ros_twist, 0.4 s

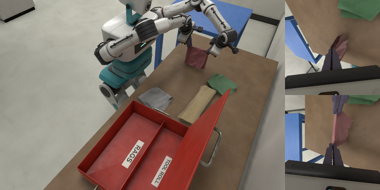R 330 234 160, 5 50 -86, 1 -87 -50, 4. L 459 240 160, -39 45 -80, 3 -87 -50, 3. Base. Camera 704 -803 904, -38 53 -76, 81 59 1

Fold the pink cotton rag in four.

right_twist: {linear: {x: -0.001, y: 0.003, z: -0.006}, angular: {x: 0.02, y: 0.01, z: 0.00}}
right_gripper: {position: 0.003}
left_twist: {linear: {x: 0.000, y: 0.005, z: -0.005}, angular: {x: 0.01, y: 0.00, z: 0.00}}
left_gripper: {position: 0.003}
cmd_vel: {linear: {x: 0.000, y: 0.000}, angular: {z: 0.000}}
